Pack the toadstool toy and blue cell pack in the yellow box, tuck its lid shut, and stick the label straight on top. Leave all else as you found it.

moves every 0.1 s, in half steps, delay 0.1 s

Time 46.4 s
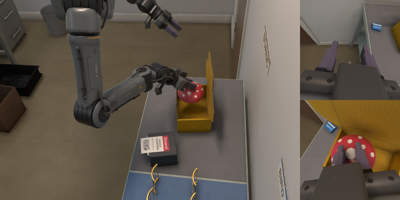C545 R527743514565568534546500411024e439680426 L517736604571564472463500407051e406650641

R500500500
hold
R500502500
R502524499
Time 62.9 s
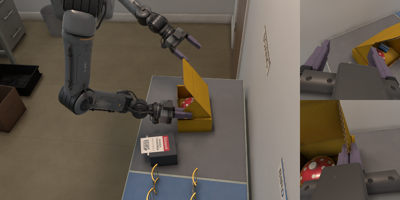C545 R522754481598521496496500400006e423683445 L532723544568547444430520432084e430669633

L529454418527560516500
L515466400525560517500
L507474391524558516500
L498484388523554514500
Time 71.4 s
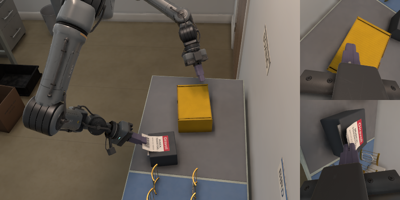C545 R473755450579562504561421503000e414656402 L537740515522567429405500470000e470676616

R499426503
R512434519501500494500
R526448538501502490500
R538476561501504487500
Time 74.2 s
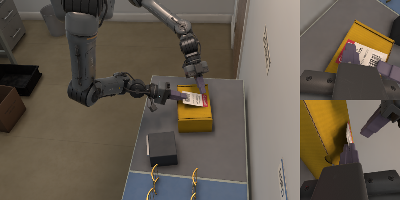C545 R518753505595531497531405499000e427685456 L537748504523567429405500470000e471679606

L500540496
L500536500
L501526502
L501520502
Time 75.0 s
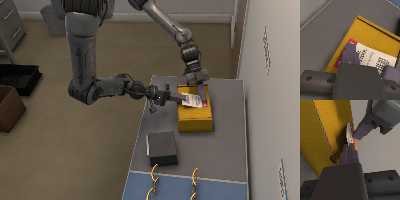C545 R517756505595531497531405499000e428685458 L538757502523566428405501469000e473680600

hold
R500496500500500500515 L494510506
R500494500 L494508506
hold
R496498500
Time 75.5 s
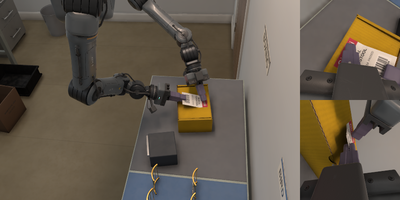C545 R518755505595531497531405499000e428685457 L538757502523566428405501469000e473680600

R477496501
R453494501500500500504 L494506502
R435492498 L485508502
R428484491500500500514 L478508502
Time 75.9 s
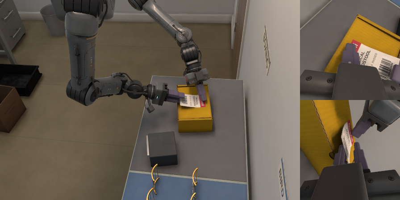C545 R515754505595531496531405499019e425684456 L538757502523566429405500469000e472680600

R428474477e460486459 L469506500
R431468466500500500512e454480449 L463506502
R434468463e443472455 L461506501
R436470467500500500505e438466466 L457506503
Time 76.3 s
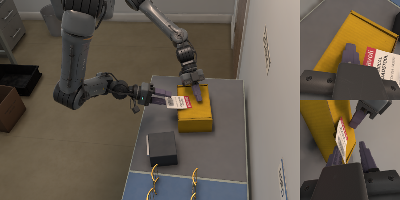C545 R498749500595531496531405499045e415681448 L532758502523566429405500469000e468681603

R452476473e455472474 L456506504
R468482483 L458506505
R485490491 L460506504
L464506504
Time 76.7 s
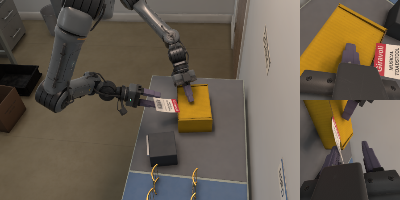C545 R487743494595532497531405499050e406675442 L523758503523566429405500469000e462682606

L471506502
L481506503
L497506502
L513504501
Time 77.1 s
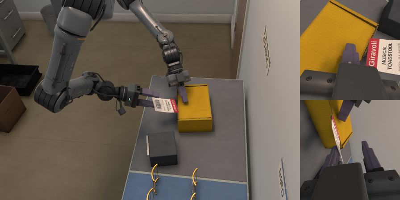C545 R487743494595531496531405499050e405675441 L517758503523566429405500469000e458682607

L531504500
L542504499
L551504498
L554502499
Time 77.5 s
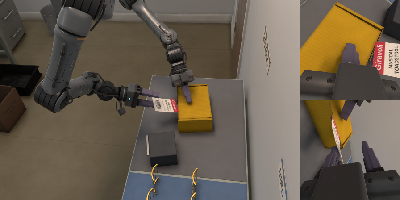C545 R487743494595531496531405499050e405675441 L523758502523566429405500469000e462682606

L554504499
L551504498
L542504499
L533504503
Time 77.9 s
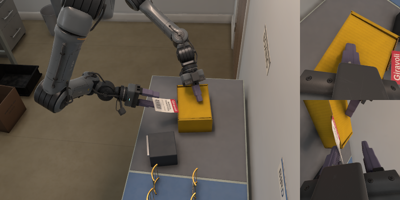C545 R487743494595531496531405499050e405675441 L535758502523566429405500470000e470681601

L517504501
hold
hold
hold
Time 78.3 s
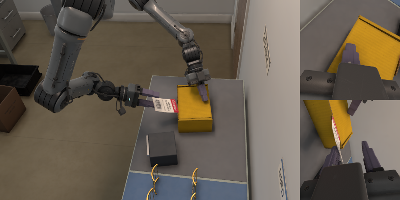C545 R487743494595531496531405499050e405675441 L539757502523566429405500470000e474680599

L499480506
L498456508503500501521e499494532
R500500500 L496432524e494490551
L488424541500500500540e484486565
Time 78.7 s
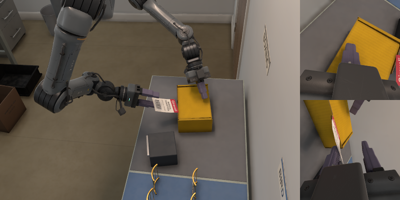C545 R487743494595531496531405499050e405675441 L539754502523567429405500469000e473680602

L483426551
L483434551498500501540
L490448540498500501530
L493464526
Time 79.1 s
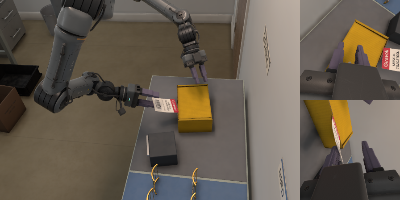C545 R487743494595531497531405499050e405675441 L536739511523567430405500469027e469676616

L495482510
L498496504
hold
hold
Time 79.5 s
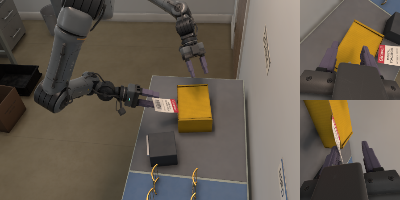C545 R487743494595531496531405499050e405675441 L534732516523567429405500469050e468674620

R498508501500500500488
R496518500500500500468
R496522500
R496520500500500500460
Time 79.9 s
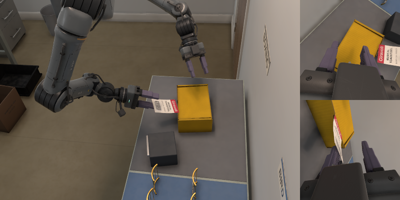C545 R486746494595531496531405499050e405675442 L535732516523567429405500469050e468674620

R496518500500500500460
R497514499500500500464
R500508500
hold
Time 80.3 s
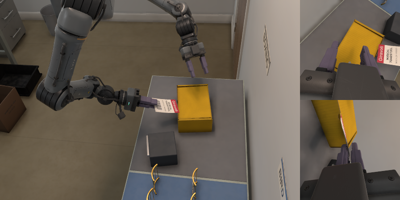C545 R486749494595531497531405499010e406676445 L535732516523567429405500469050e468674620

hold
hold
hold
hold
R503480501 L507516496500500500472
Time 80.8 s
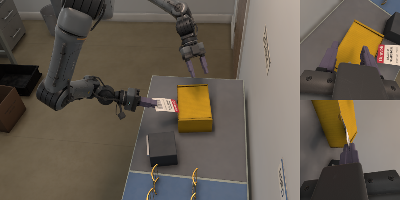C545 R486749494595531496531405499000e406676445 L535732516523567429405500469050e468674620

R510460501 L513534494500500500460
R529460505498504501500 L514538491500500500460
R549472514497510499500 L512532493500500500460
R564486523496514498500 L509518499502500499461
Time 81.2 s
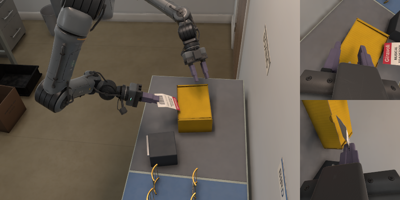C545 R490742495595532494532405499000e406675442 L537739515523567429405500469032e469676617

R570498524496516500500
R573502525496516500500e526518576
R573504525496516500500e528514582
R567504524494516502500
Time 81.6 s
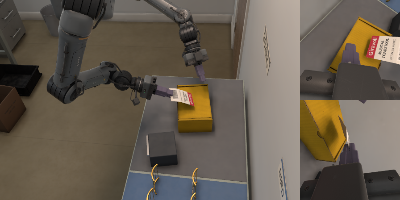C545 R505742500594530482531405498000e411680456 L538740515523567430405500469000e470676616

R563502522494514502500
R551502517496510500500
R536502513497508499500 L499500498
R518502505
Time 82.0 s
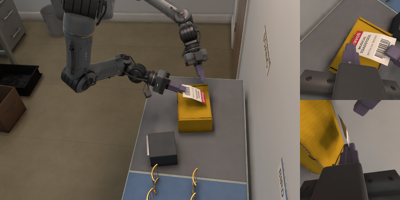C545 R518742505591530472531405499000e420682471 L538740515523567430405500469000e470676616

hold
hold
hold
hold
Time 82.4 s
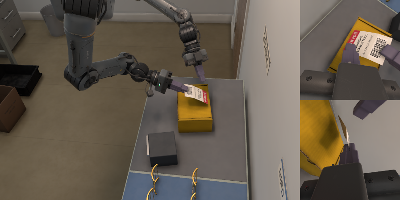C545 R519742505591530471531405499000e422682474 L538740515523567430405500469000e470676616

Re514506491
R500500500e527510483
Re534512479
Re535510480
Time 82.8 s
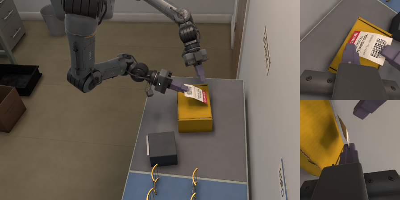C545 R519742505591530471531405499000e425683472 L538740515523567430405500469000e470676616

R500512500e534508490 L498508489
R500528500e527504505 L499520472
R494538499 L499530461
R488540500 L498532456
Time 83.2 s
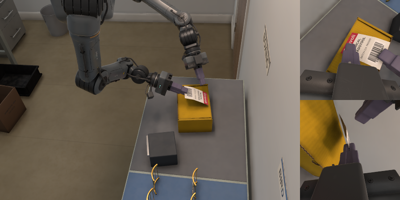C545 R519746505591529471531405499000e432685470 L538743511523567430405500469000e470677613

R487540501 L496532460
R488538500e499494532 L500526467
R492526503e494494525 L501528478
R494512502501500502500e495496510 L500538493
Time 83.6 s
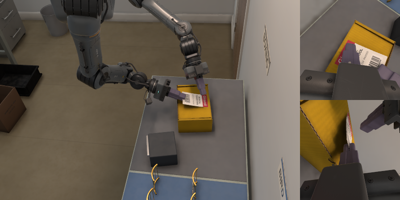C545 R517754505591529471530405499000e432684477 L537749503523567429405500469000e472679605

L498540501
L500530500
L500522500
L500516500
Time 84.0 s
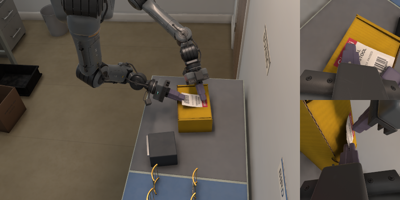C545 R516755505591530471531405499000e432684478 L538757502523567429405500469000e473680601

L498510501
hold
hold
L498510504
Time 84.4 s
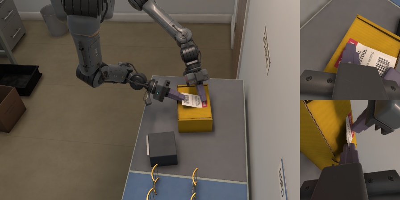C545 R516755505591530471531405499000e432684478 L538757502523566429405501469000e473680600

L504510502
R500498500500500500515 L507510503
L495510503
R500498500 L479510504
